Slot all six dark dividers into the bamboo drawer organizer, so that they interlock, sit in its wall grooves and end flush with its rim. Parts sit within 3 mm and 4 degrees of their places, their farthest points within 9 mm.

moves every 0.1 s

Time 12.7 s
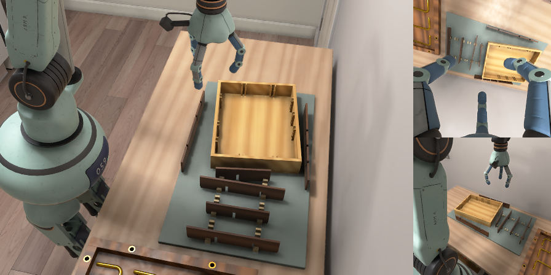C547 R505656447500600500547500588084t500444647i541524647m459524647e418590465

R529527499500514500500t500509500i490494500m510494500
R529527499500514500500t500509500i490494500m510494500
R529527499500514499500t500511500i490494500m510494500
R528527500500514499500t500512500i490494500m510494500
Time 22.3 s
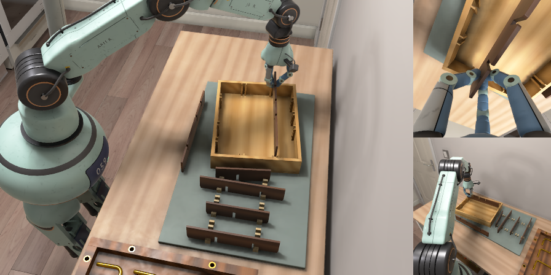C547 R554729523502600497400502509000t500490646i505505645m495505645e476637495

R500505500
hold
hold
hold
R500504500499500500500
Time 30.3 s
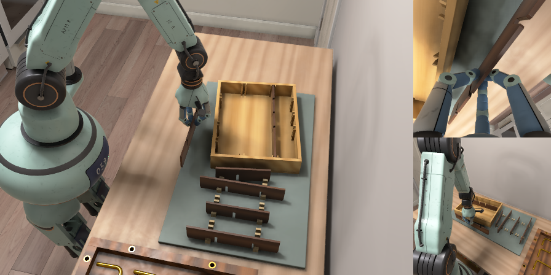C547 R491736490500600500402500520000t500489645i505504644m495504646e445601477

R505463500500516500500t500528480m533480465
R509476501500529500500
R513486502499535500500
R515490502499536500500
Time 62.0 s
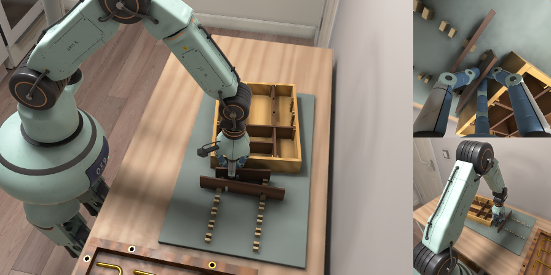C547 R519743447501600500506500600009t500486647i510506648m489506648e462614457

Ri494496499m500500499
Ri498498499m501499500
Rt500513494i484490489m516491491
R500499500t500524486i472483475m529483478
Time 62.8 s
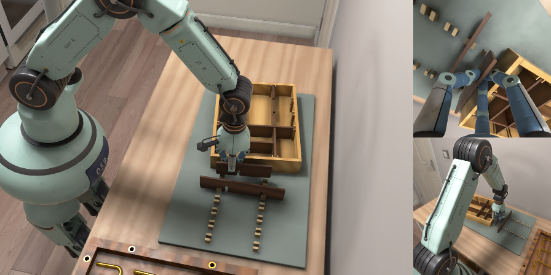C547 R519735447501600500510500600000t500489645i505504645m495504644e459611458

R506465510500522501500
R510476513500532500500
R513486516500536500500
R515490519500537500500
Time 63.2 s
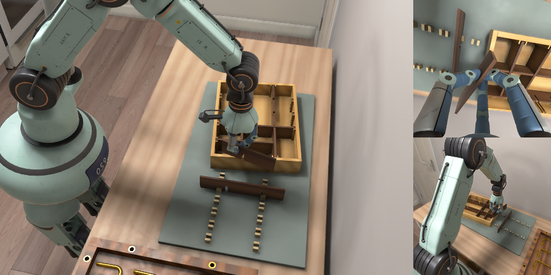C547 R523724453500600500550500587000t500489645i505504645m495504644e455607461

R515494520500537501500
R515497520500536500500
R516499521500537500500
R516499521500538500500
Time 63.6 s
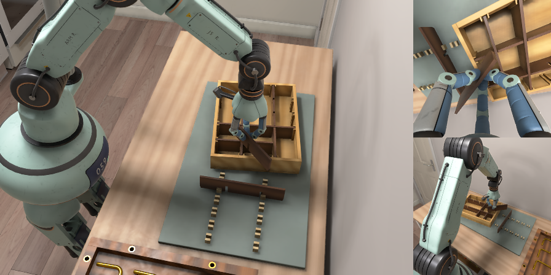C547 R529722462500600500588500548000t500489645i505504645m495504644e458610465

R516500521500537500500
R515500520500536500500
R515501521500537500500
R516500521500538500500
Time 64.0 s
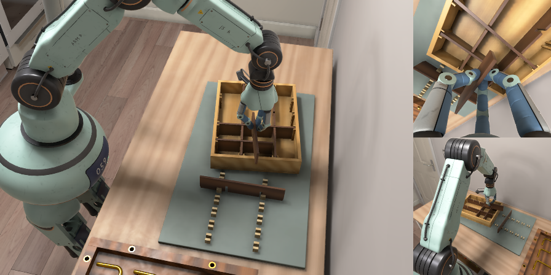C547 R536722471499600500600501495000t500489645i505504645m495504644e463614469

R516500521500537500500
R515500520500537500500
R515501521500536499500
R516500521500537499500
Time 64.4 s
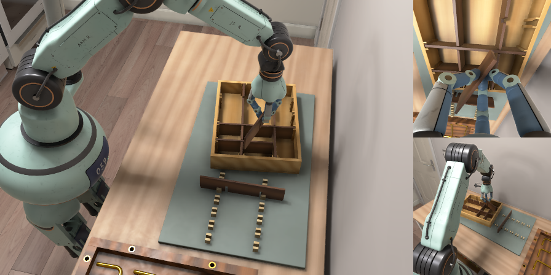C547 R543722480499600501583501444000t500489645i505504645m495504644e467618473

R516500521500537500500
R516500520500537500500
R515501521500537500500
R515502521500536500500
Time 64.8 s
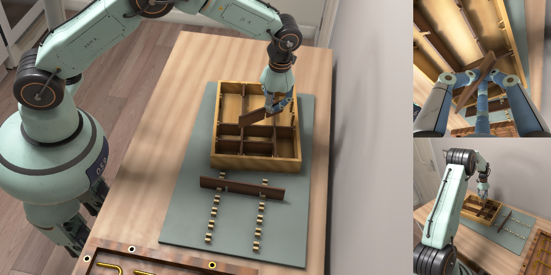C547 R550722489499600501541501409000t500489645i505504645m495504644e471624477

R516503521500535499500
R515505520500532499500
R512508517500522500500
R509510513500511500500
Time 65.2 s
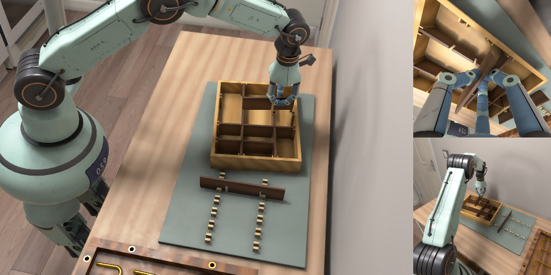C547 R556724497500600501497501400000t500489645i505504645m495504644e476631481

R506507507500504499500
R502502502i467479467
hold
hold
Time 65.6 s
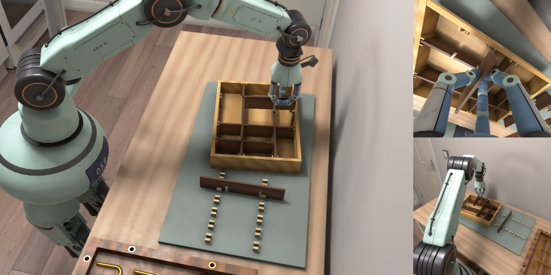C547 R557726499501600501493501400000t500489645i505504646m495504644e477633482

hold
hold
R501504500500501501500
R502509500499501502500
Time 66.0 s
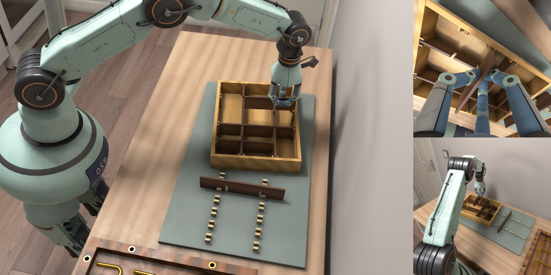C547 R558727499500600501493501400000t500489645i505504646m495504644e477634482

R502510500
R501509500
R500508500
R499508500
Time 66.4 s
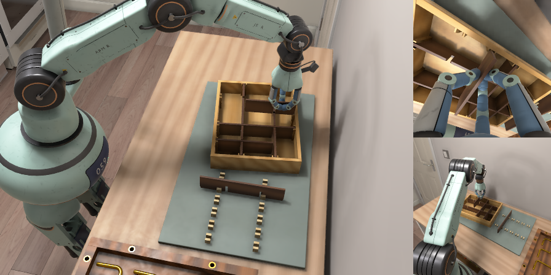C547 R558731499499600500493500400000t500489645i505504646m495504644e479637483

R499508500500500499500
R499508500i466479465
R499505500
hold
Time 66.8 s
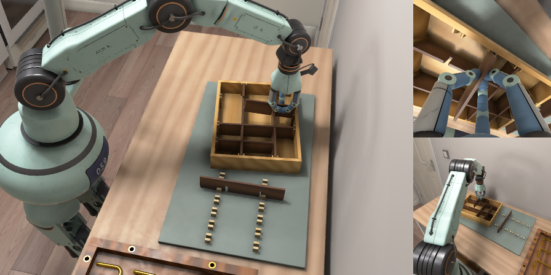C547 R558733499500600500493500400000t500489645i505504646m495504644e479637483

hold
Rt500523486i473483476m525484479
Rt500508496i490494493m509494494
R500500499t500499500i501500500m499500500
R500498499t500497500i502501500m497501500
R500492499t500496500i503502500m496502500
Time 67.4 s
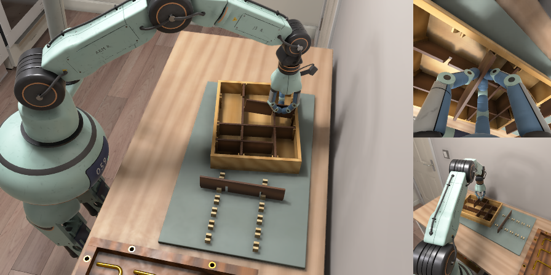C547 R558733499500600500493500400005t500486646i507506646m494506645e479637483

R499485500t500488500i512507500m488506501
R496478502t500487500i512506500m488506501
R491476504500501500500t500494500i510505500m490505501
R479484508m494502501
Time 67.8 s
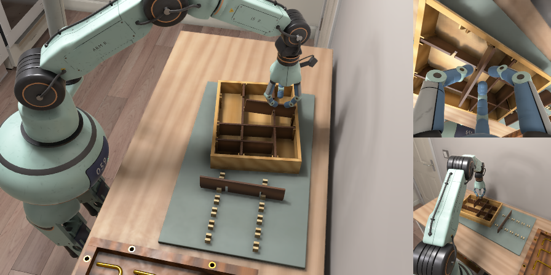C547 R556724499500600500492500400030t500474646i518511646m482511646e476632483

R469495512m497501501
R472503511t500501501
R483509507
R493513503
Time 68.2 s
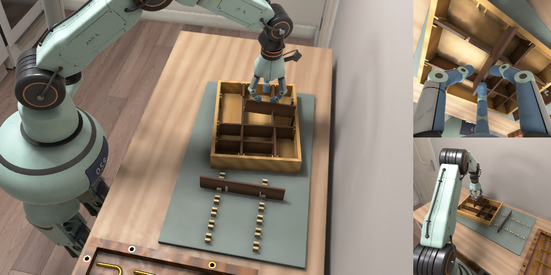C547 R545725504501600500492500400031t500476647i520512646m480511646e470623484

R497515501
R499518500m497501502
R500518500m496501502
R501518500m495502502
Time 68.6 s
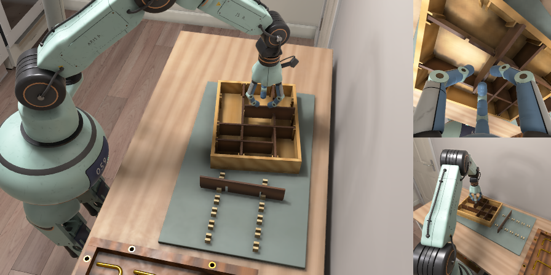C547 R544731504500600500492500400030t500476647i520512646m481511646e471625485

R501518500i502500501
R500516500m498501501
R500515500
R500512500i504499502
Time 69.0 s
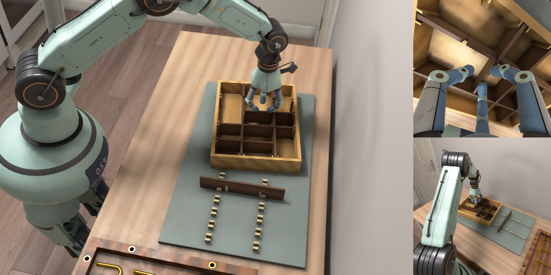C547 R544735504501600500492500400031t500476647i520512645m480512646e473627485

hold
Ri503500503
Rm496501503
R501509501t500496500i507502503m493503503
R501503501i508503503m492504503
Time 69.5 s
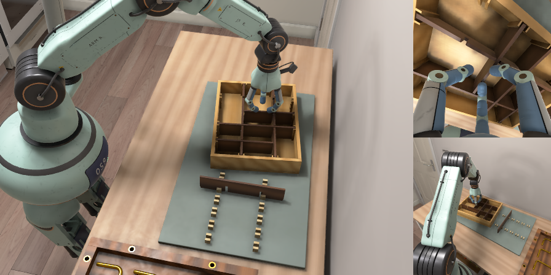C547 R544735504501600499492499400032t500474647i520512646m480512646e473628485

R500495497i509503503m491504503
R496487482i509503503
R491482464501501500500i503501501m498501500
R487487452500503500500i498500499m503499499
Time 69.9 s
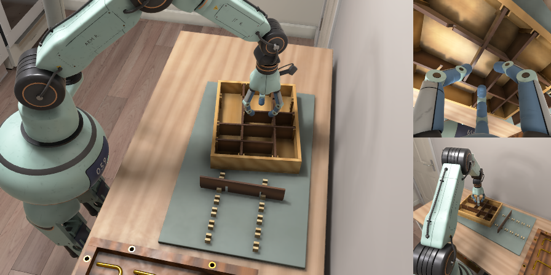C547 R542730494500600500491500400045t500472647i528515649m473515648e470623481

R485494445500503500500i496499498m504499498
R484499444500503500500m503499499
R484500444500503501500
R484500443500503501500
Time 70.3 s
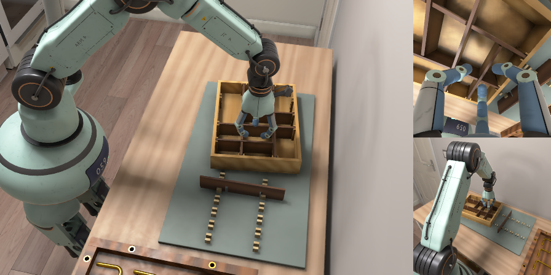C547 R535729469500600501486501401040t500472647i525514647m476514647e465616469

R484500443499503500500
R484500443499503500500
R485501445
R485505447500502500500
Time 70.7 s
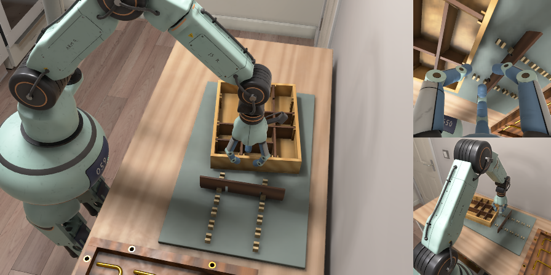C547 R528730444500600500483501402040t500472647i525514647m476514647e461613458

R487508454500503500500
R491512469
R496513484
R499509495
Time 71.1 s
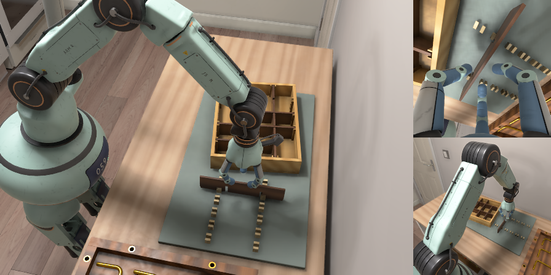C547 R525734433500600501480501402040t500472647i524514647m476514647e461615451

hold
hold
hold
hold
R500505500t500506500i495497500m505497500
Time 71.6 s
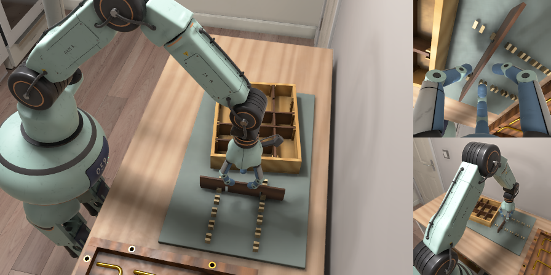C547 R525735433500600500480500402040t500472647i524514647m476514647e462615451

R500511500
R500516499t500506500i495497500m505497500
R500518499t500506500i495497500m505497500
R500516500t500506500i495497500m505497500
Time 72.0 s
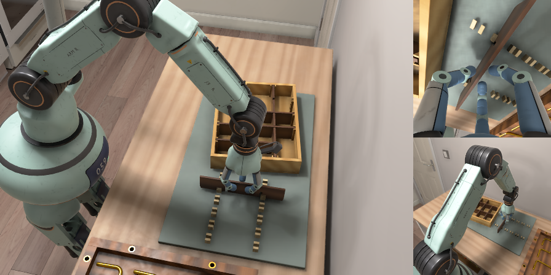C547 R525742433500600500480500402024t500481647i518510647m482510647e464618450

R500513501t500506500i495497500m505497500
R500507501t500506500i495497500m505497500
Rt500506500i495497500m505497500
Rt500506500i495497500m505497500
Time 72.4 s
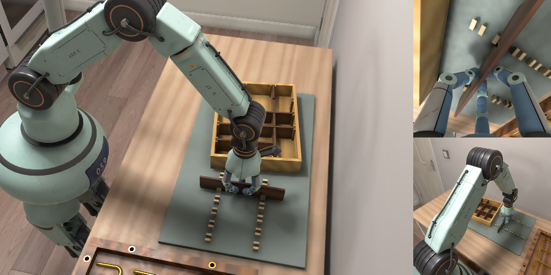C547 R525744433500600500480500402011t500487647i513507647m488507647e466620450

Rt500501499i494497499m506497499
Ri499500499m506496499
Rm507496499
Rm506496499
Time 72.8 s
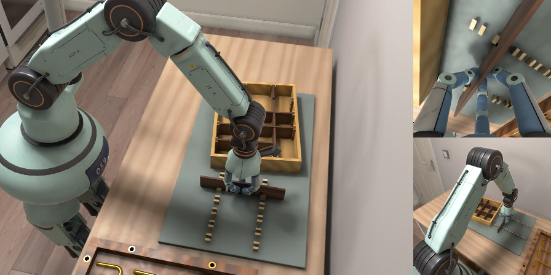C547 R525744433500600500480500402008t500486647i511507647m492505648e466620450

Rt500513494i484491491m515491490
Rt500525485i471483478m527483475
Rt500532477i465479467m534479462
R500499501i469480470m533479465
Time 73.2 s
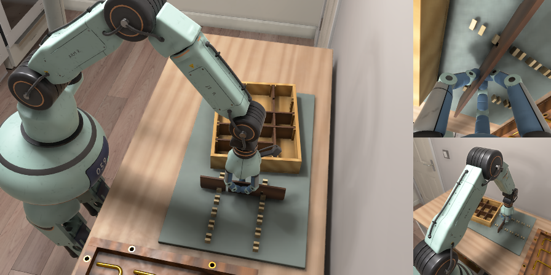C547 R525744433500600500480500402000t500489646i505505644m495504646e466620450

R500493501i468480468m532479466
R500485500t500530479
R500472502
R501463508
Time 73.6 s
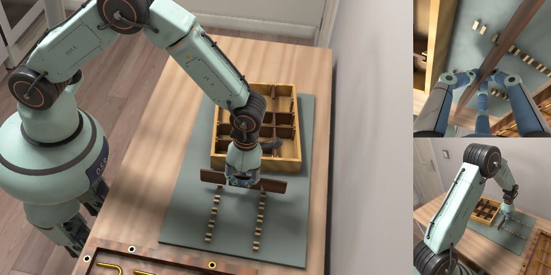C547 R525735434500600500480500402000t500489646i505505644m495505646e463616451

R504462522500499500500
R507468537500498501500
R509480547500498501500
R510491553500498501500
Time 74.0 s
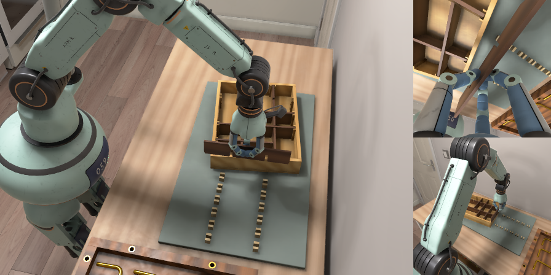C547 R528724450500600500483500402000t500489646i505505644m495505646e458610459

R510498554501497501500
R510500555i469480469m531478467
R510500555501498500500
R510500555500498500500
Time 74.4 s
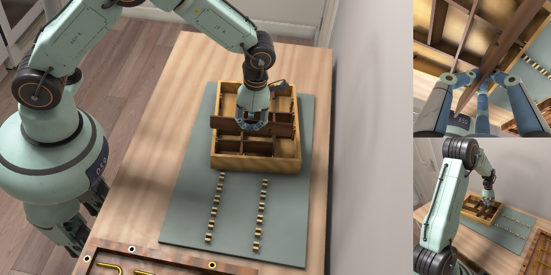C547 R532724474499600500486500401000t500489646i505505644m495504646e461612469

R510500554500498500500
R510500555501498500500
R510501555501498500500
R510501554501498500500
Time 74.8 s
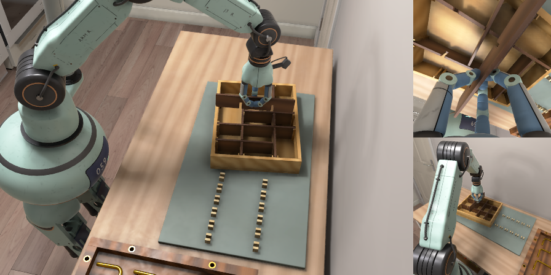C547 R537724498499600500489500401000t500489646i505505644m495504646e464616480

R510503551501498501500
R509505545501498500500
R506508531
R503508517m531477467
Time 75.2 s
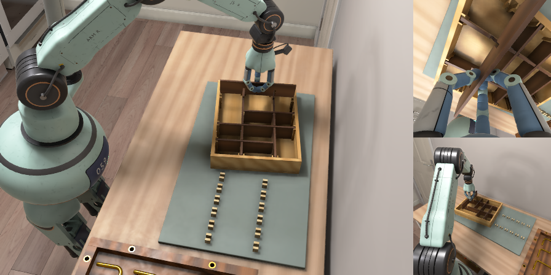C547 R540726515498600501491501400000t500489646i505505644m495504646e468622489

R501506507
hold
hold
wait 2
R500504500
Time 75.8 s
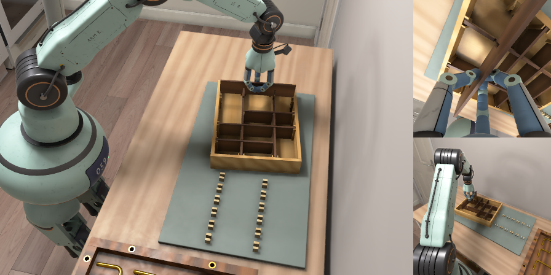C547 R540727516499600501491501400000t500489646i505505644m495504646e469624490

R500509500500499499500
R500510500t501530479m530476467
R500509500
R500509500
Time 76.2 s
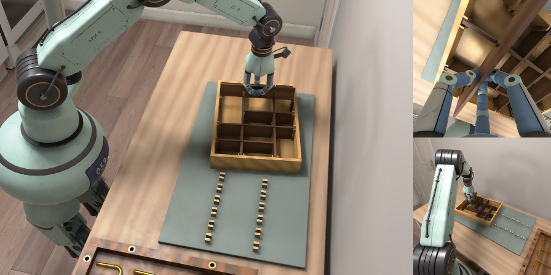C547 R540731516499600501492501400000t500489646i505505644m495504646e470625490

R500510500
R500512500
R500514500
R500510500
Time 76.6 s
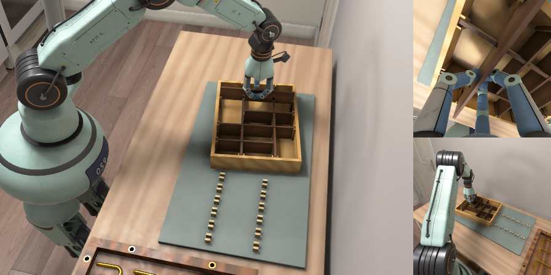C547 R540735516499600501492501400000t500489646i505505644m495504646e471627491

hold
hold
hold
R500508500
